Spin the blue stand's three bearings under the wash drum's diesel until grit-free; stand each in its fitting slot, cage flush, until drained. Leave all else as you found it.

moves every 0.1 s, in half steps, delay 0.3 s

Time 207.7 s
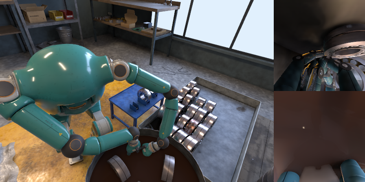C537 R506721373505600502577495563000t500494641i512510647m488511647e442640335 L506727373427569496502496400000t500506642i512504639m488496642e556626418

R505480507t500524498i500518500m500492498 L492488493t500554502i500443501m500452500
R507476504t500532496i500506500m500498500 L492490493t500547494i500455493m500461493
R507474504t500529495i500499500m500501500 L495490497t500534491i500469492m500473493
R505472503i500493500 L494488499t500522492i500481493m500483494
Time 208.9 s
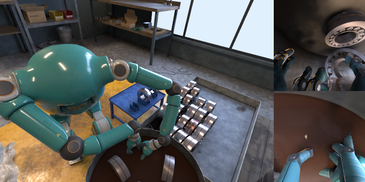C537 R506709373504600501573497568009t500487646i512515647m488511646e443636331 L506719371429570495505498400122t500571641i512432643m488433644e559619419

R491498499499464502500e505486491 L519500483503484490500t500492502
R492498498499464502500 L517500482503486490500t500494501
R494498499498464503500 L517500482504486489500t500496500
R493500500498464503500 L518502481504484489500
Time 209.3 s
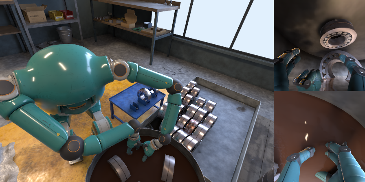C537 R504708373501600501554498584007t500487646i512511647m488511646e444633329 L510718368434575489516500401102t500560646i512441646m488441646e559616419

R493498500499464502500 L519500483503484490500t500500499
R492498498499466502500 L519500483502486492500t500502500
R494498499499474502500 L515500486504490493500t500503500
R496500500499482502500 L509500489503492495500
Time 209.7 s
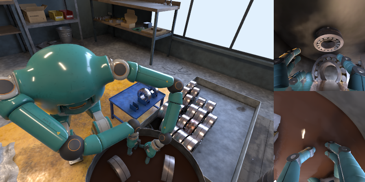C537 R503708373500600500533500595007t500487646i512511647m488511646e445632329 L514718364441580485526501403098t500556646i512442647m488441647e560613418

R497500501499490502500 L503500495
hold
hold
hold
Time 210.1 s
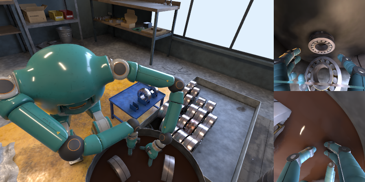C537 R501707372498600499515501599007t500487646i512511647m488511646e445631328 L517718361446582482533502406100t500559646i512442647m488441647e561612417

hold
hold
L504508498498498499500t500498500i500501500m500502500
L506516497t500495500i500503500m500504500
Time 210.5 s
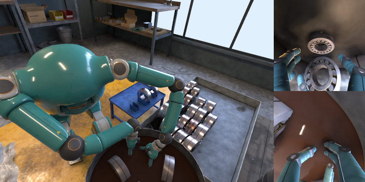C537 R501707373498600499515501599007t500487646i512511647m488511646e445631328 L517718361446582482533502406100t500559646i512442647m488441647e561612417

L506522497497498501500t500480500i500515501m500515501
L504526498t500496501i500504501m500504501
L503526499t500480499i500517500m500517500
L500524500t500509499i500495499m500496499
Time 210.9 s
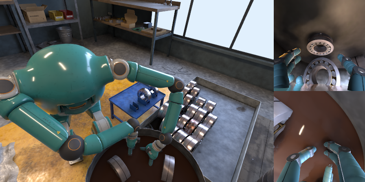C537 R501707373498600499515501599007t500487646i512511647m488511646e445631328 L518720361447582481534501406096t500556646i512443647m488444646e560614417

L500520500t500511499i500494499m500495499
L499516502t500514499i500491499m500490500
L500508500t500510499i500494499m500494500
Li500496499m500496500
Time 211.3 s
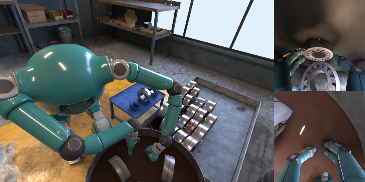C537 R501707373498600499515501599007t500487646i512511647m488511646e445631328 L518725360446582480535500406079t500548646i512451647m488452647e559619416

hold
Lt500500499i500499500
Lt500492500i500505500m500503499
Lt500491501i500507501m500504500
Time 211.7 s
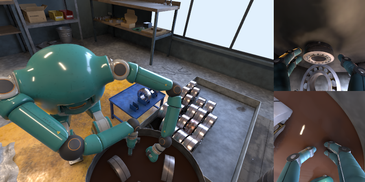C537 R501707373498600499515501599007t500487646i512511647m488511646e445631328 L518727360447582480535500406100t500560645i512443646m488444647e558619416

Lt500493501m500505500
Li500506500m500506500
Li500505500
Li500505500m500505500
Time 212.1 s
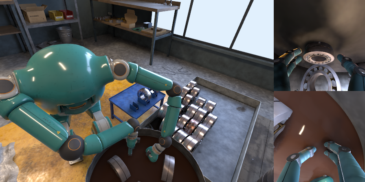C537 R501707373498600499515501599007t500487646i512511647m488511646e445631328 L518727360447582480535500406090t500554645i512447646m488446646e558619416

Lt500498500i500506500m500506500
Lt500496500i500505500m500506500
Lt500496500i500501500m500501500
Lt500496500m500499500
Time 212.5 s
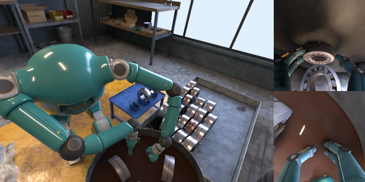C537 R501707373498600499515501599007t500487646i512511647m488511646e445631328 L518727360447582480535500406083t500552645i512453646m488452646e558619416

Lt500496500i500499500
hold
Lt500496500
Lt500484499i500514500m500514500
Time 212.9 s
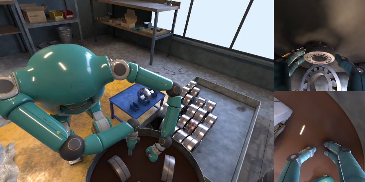C537 R501707373498600499515501599007t500487646i512511647m488511646e445631328 L518727360447582480535500406078t500548645i512454646m488452646e558619416

Lt500467494i500528497m500528497
Lt500453485i500540492m500540492
Lt500453484i500539491
Lm500539491
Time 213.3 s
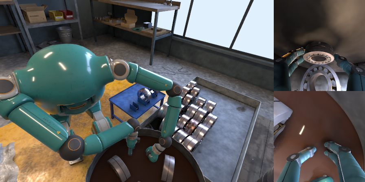C537 R501707373498600499515501599007t500487646i512511647m488511646e445631328 L519727360447582480535500406075t500545646i512454647m488453646e558619416

Li500539491
Lt500453484
hold
hold
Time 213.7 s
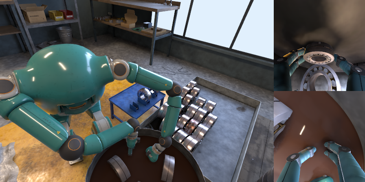C537 R501707373498600499515501599007t500487646i512511647m488511646e445631328 L519727360447582480535500406072t500544645i512456647m488454647e558619416

R502502501 L493502505499504502500
R504506500501498498500 L487502511498508503500
R504508500 L482500519499510506500
R504510500 L480500523498512508500
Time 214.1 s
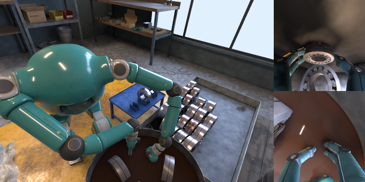C537 R501707373498600499515501599007t500487646i512511647m488511646e445631328 L519727360447582481534500406072t500544645i512456647m488454647e558619416

R506512501501498498500 L478502522498514508500
R504512500 L478502522497514510500
R505516499 L480500523497516510500
R509518501 L480502523497516512500
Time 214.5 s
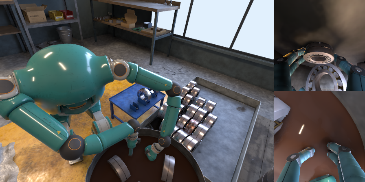C537 R502709373499600500514501599007t500487646i512511647m488511646e445632329 L515727364442580484527500404072t500544645i512456647m488454647e558621417

R509520501 L482502519497514512500
R506520501 L482500519497514512500
R506518501 L485500517498512511500
R506512501 L488502512499508509500e497508494
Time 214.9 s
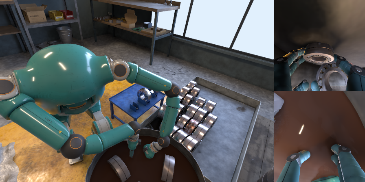C537 R504713373500600500513500599007t500487646i512511647m488511646e446633332 L511727369435575490515500401072t500544645i512456646m488454647e557624419

R503506499 L494502506499504506500
L497500501
hold
R500500500
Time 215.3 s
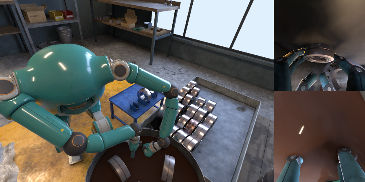C537 R505716373500600500513500599007t500487646i512511647m488511646e446634335 L508727372430571495507500400072t500544645i512456646m488454647e556625418

R500502500
R498508499
R497516501501502498500 L502500501
R497524501
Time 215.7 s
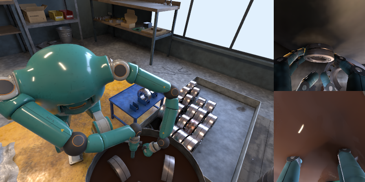C537 R505716373500600500513500599007t500487646i512511647m488511646e446634335 L507727372430571495507500400072t500544645i512456646m488454647e556625418

R497526498 L500498500
R498522499
R500516500
hold
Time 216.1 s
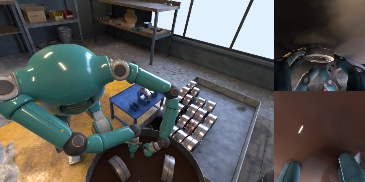C537 R505720373500600500514500599007t500487646i512511647m488511646e445636336 L508727372430571495507500400072t500544645i512456646m488454647e556625418

hold
R500502500t500501499 L500500500
hold
R499502502500506500500
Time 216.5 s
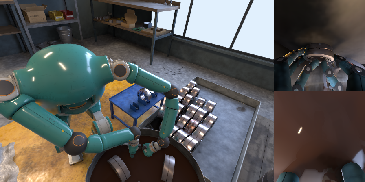C537 R505722373500600500514500599007t500487646i512511647m488511646e444637337 L508727372430571495507500400072t500544645i512456646m488454647e556625418

R499504502502538501500
R500508500502572501500
R500508500500586500500i500501500
R500510500500588500500t500499501
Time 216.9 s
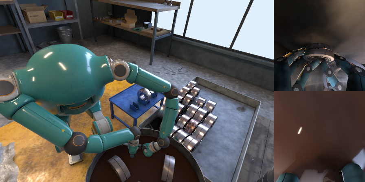C537 R505723373500600501526499597005t500489645i512510646m488511646e444638337 L508727372430571495507500400072t500544645i512456646m488454647e556625418

R500508500500590500500
R499508497500590500500i500504501
R499510497500586500500
R499510497500530500500t500497501i500506502m500503501
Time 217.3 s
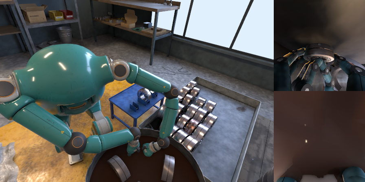C537 R505724373500600501580499560002t500490645i512508645m488509645e442641340 L508727372430571495507500400072t500544645i512456646m488454647e556625418

R500508496498458499500t500496502i500507503m500503502
R501508498498420499500i500508504m500505503
R500508500499410502500t500495502
R498510499499408502500t500495502m500509504
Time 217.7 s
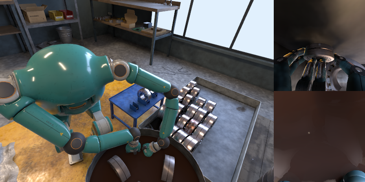C537 R505725373500600501590499543000t500491645i512509645m488507645e441643341 L508727372430571495507500400072t500544645i512456646m488454647e556625418

R498510499500406500500t500494502i500508503
R498510499500406500500t500493502i500508503m500511504
R498512499498406499500i500509503m500512504
R498512499497408501500t500492502m500513504
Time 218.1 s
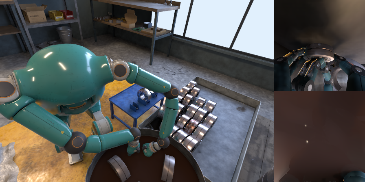C537 R505725373500600501544499590000t500491645i512509646m488506645e442641340 L508727372430571495507500400072t500544645i512456646m488454647e556625418

R497510498499408502500t500492503i500510504m500514505
R497510498499406502500t500491503m500515505
R496512500498406499500i500510504m500516504
R496512500498408499500t500490503m500516504
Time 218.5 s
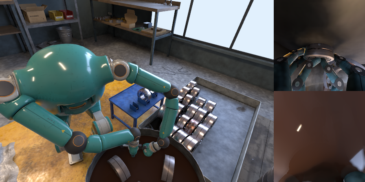C537 R505725373500600501478499598000t500491644i512509646m488506645e444639339 L508727372430571495507500400072t500544645i512456646m488454647e556625418

R497512498499408502500t500489504i500511504m500517505
R495512497499440502500m500518505
R495512497498512499500t500488504m500519505
R495512497500566500500t500487504
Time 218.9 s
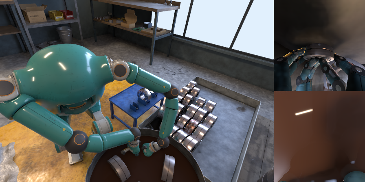C537 R505725373500600501427500569000t500491644i512509646m488507645e445637339 L507727372430571495507500400072t500544645i512456646m488454647e556625418

R496512500500586500500t500486504i500512503m500518505
R496512500500590500500t500485504m500518505
R498512499500590500500i500513503m500519505
R498512499500590500500t500484505i500514504
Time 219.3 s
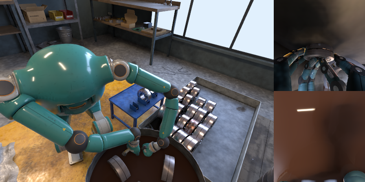C537 R505725373500600500446500584001t500491644i512509646m488509646e444638339 L507727372430571495507500400072t500544645i512456646m488454647e556625418

R498512499500580500500t500483505m500520505
R498512499500546500500i500514504
R497512501499516502500t500482505i500515504
Rt500481506m500521506
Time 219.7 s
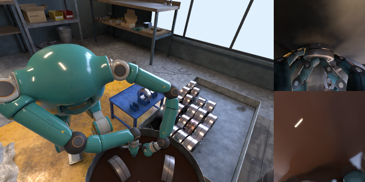C537 R505725373501600500507499600001t500491644i512509646m488509646e442642340 L508727372430571495507500400072t500544645i512456646m488454647e556625418

Rt500480506
R498512499502514501500i500516504m500522506
R498512499502558501500t500479506
R498512499500600500500i500517505m500523506
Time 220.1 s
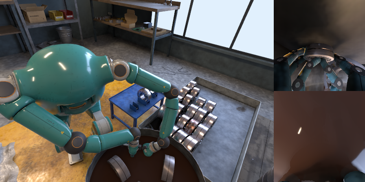C537 R505725373500600500514500599001t500491644i512509646m488509646e442642341 L508727372430571495507500400072t500544645i512456646m488454647e556625418

R498512499500616500500t500478506e490516513
R498512499500620500500m500524506e490516513
R499512497500620500500t500477506i500518505e488518516
R499512497500590500500m500525506e491514516
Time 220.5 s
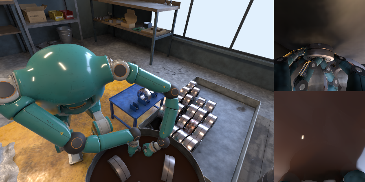C537 R505725373500600500561500579001t500491644i512509646m488509646e440644342 L508727372430571495507500400072t500544645i512456646m488454647e556625418

R499512497500502500500e500500504
R499512497500422500500m500526506e507490492
R499512497500386500500t500476506i500519505e511486490
R498512499500378500500m500527506e511486493
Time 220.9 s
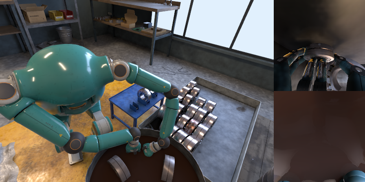C537 R505725373500600500596500529001t500491644i512509646m488509646e439646344 L508727372430571495507500400072t500544645i512456646m488454647e556625418

R497512501500378500500e510486494
R497512501500378500500t500475506i500520505m500528506e510486494
R497512501498378499500e512486495
R497512501498378499500e511486497
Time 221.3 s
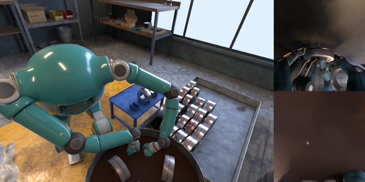C537 R505725373500600501541499591001t500491644i512509646m488509646e441643341 L508727372430571495507500400072t500544645i512456646m488454647e556625418

R496512500499378502500i500521505m500529506e510488499
R497512498499378502500t500474506e508490498
R497512498498378499500m500530506e508490498
R497512498498408499500i500522505
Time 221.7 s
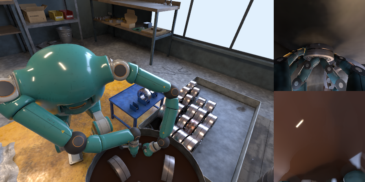C537 R505725373500600501464500593001t500491644i512509646m488509646e444639339 L508727372430571495507500400072t500544645i512456646m488454647e556625418

R497512498500496500500m500531506
R495512497500576500500
R496512500500612500500t500473505m500532506
R496512500500620500500i500523505
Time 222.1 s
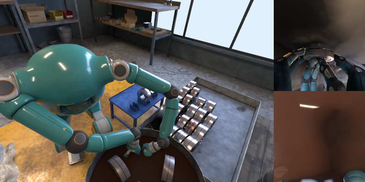C537 R505725373500600501413500549001t500491644i512509646m488509646e445637339 L507727372430571495507500400072t500544645i512456646m488454647e556625418

R497512501500620500500e490518508
R498512499500620500500t500472506m500533507e492516509
R498512499500620500500i500524505m500534506e490518513
R498512499500620500500i500524505
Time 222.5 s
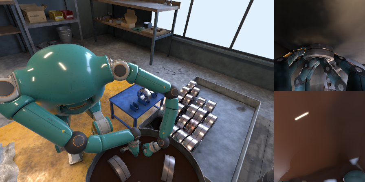C537 R505725373500600501476499597002t500491644i512509646m488509646e443641340 L507727372430571495507500400072t500544645i512456646m488454647e556625418

R498512499499620502500i500525506m500535506
R498512499499620502500
R498512499500620500500t500471506
R499512497500590500500m500536507
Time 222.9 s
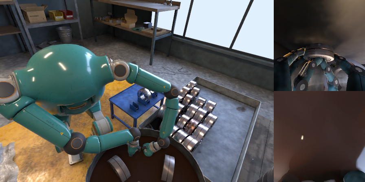C537 R505725373501600501561499579002t500491644i512510646m488509646e440644342 L508727372430571495507500400072t500544645i512456646m488454647e556625418

R499512497499500502500t500471507i500526506m500536506e505496503
R499512497499420502500m500537506e514482492
R499512497499386502500
R498512499499380502500t500470507i500526506m500538506
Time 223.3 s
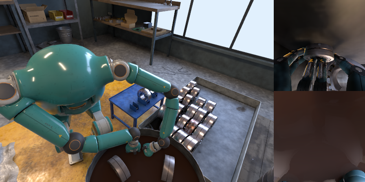C537 R505725373501600501598499522002t500491644i512510646m488509646e438647343 L508727372430571495507500400072t500544645i512456646m488454647e557625418

R498512499499378502500
R497512501500378500500i500527506
R497512501498378499500m500539505
R497512501497378501500t500469506e514482496
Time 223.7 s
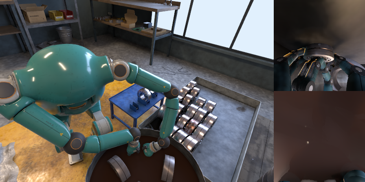C537 R505724373500600501541499591002t500491644i512510646m488509646e441643341 L508727372430571495507500400072t500544645i512456646m488454647e556625418

R496512500497378501500e513482498
R496512500498378499500m500540505e508488498
R496512500498378499500t500468506e506490497
R497512498498408499500i500528506
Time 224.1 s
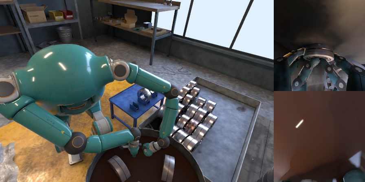C537 R505724373500600501454499589002t500491644i512510646m488509646e444639339 L508727372430571495507500400072t500544645i512456646m488454647e556625418

R497512498500496500500m500541505
R495512497500576500500
R496512500500612500500
R496512500500618500500t500467506m500542505e489518507
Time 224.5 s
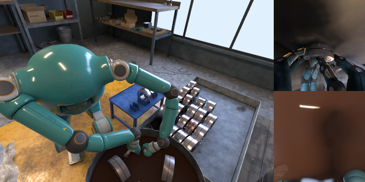C537 R505724373500600501416499555002t500491644i512510646m488509646e445637339 L507727372430571495507500400072t500544645i512456646m488454647e556625418

R497512501500620500500e489516507
R497512501498606499500i500529506e490516508
R497512501498560499500m500543505e493512508
R498512499500520500500
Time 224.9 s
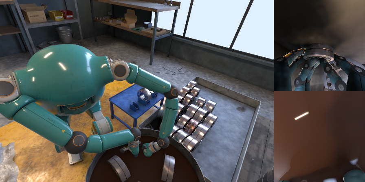C537 R505724373500600501476499597002t500491644i512510647m488509646e443640340 L507727372430571495507500400072t500544645i512456646m488454647e556625418

Rt500466505
Ri500529505m500544504
hold
R498512499498514499500t500466506
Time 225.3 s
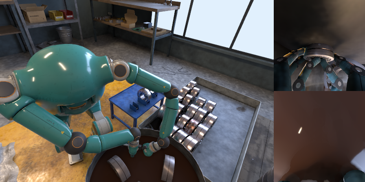C537 R505724373500600501514499599002t500491644i512510647m488509646e442641340 L508727372430571495507500400072t500544645i512456646m488454647e556625418

R498512499498558499500
R500512500497600501500m500545504
R500512500497616501500i500530506
R498512499498620499500m500546505
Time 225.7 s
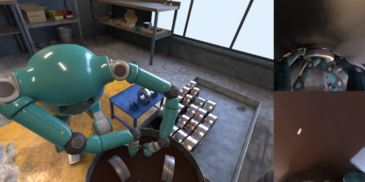C537 R505725373500600501524499597002t500491643i512510646m488509646e441642340 L508727372430571495507500400072t500544645i512456646m488454647e556625418

R499512497500620500500t500465507i500531506e490516517
R499512497499590502500e495508516
R499512497497502501500e503498506
R499512497497422501500e509488496
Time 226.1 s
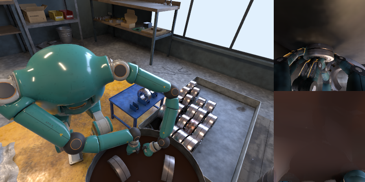C537 R505725373501600501589499545002t500491643i512510646m488509646e439646343 L508727372430571495507500400072t500544645i512456646m488454647e556625418

R499512497497386501500m500546504e513484494
R498512499499378502500e513484494
R497512501499378502500t500464506e512484495
R497512501497378501500i500531505e511484497
